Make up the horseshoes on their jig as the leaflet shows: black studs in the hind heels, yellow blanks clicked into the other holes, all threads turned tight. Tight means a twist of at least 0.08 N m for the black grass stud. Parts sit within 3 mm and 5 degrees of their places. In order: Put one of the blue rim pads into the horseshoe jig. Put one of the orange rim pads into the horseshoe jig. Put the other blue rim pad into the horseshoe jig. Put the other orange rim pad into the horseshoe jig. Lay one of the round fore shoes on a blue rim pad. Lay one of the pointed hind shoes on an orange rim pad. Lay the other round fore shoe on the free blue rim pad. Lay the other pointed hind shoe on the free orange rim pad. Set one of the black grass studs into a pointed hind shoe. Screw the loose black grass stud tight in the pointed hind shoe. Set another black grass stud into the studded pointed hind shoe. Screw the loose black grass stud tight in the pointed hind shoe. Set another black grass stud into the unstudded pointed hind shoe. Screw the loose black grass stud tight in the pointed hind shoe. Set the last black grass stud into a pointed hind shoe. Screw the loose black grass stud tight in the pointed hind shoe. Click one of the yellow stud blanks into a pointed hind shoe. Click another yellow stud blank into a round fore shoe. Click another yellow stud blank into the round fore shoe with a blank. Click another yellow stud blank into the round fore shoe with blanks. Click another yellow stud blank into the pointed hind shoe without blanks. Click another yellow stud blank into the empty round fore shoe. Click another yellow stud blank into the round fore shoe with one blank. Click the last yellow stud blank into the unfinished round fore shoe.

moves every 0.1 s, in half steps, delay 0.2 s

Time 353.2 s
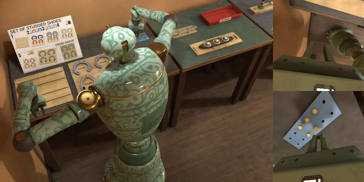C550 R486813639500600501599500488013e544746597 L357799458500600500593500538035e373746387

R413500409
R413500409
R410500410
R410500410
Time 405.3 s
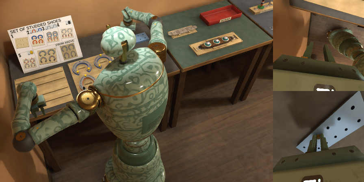C550 R474820653500600500599500488013e522752601 L357799458500600500593500538035e373746387

R430460447
R409478431500500500500
R399490424
R398498423
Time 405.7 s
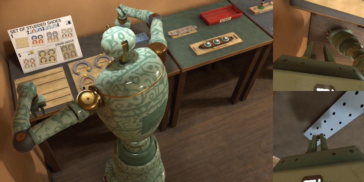C550 R461813643500600501599500488013e519747601 L357799458500600500593500538035e373746387

R398500423
R399500421e428496493
R397500420
R398500423
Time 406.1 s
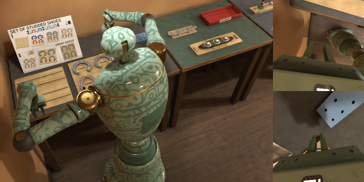C550 R439813626500600500599500488013e506747600 L357799458500600500593500538035e373746387

R398498423
R398498423
R398500423
R399500424
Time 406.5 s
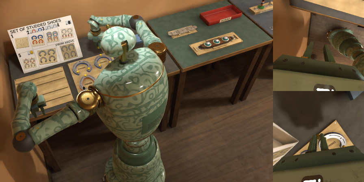C550 R417813608500600500599500488013e487748594 L357799458500600500593500538035e373746387

R402500424
R413502432
R431510448
R457516468
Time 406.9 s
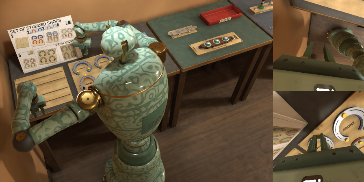C550 R396813592501600500599499488013e467749581 L357799458500600500593500538035e373746387

R481518486
R495516496
R500510500
R500506500
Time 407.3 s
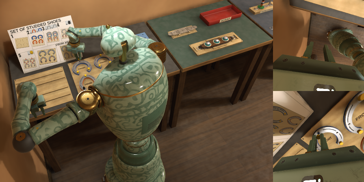C550 R390817588500600501599500488013e461752575 L357799458500600500593500538035e373746387

R500504500
hold
hold
hold
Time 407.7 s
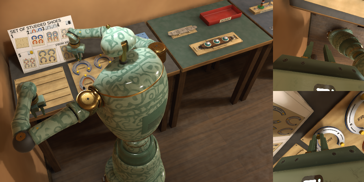C550 R390818588500600501599500488013e460752574 L357799458500600500593500538035e373746387

R500500500
hold
R501500498
hold
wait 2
